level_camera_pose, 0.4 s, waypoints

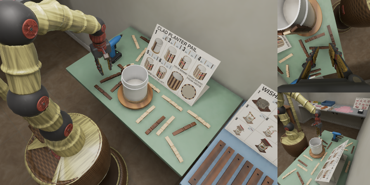R -184 839 715, 1 100 -1, -87 1 -49, 40. Base. Camera 1001, 0 83 55, 100 0 0
R454710429501600499413501451040 B500500500

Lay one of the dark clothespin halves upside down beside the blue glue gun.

R434736427500600500433500426040
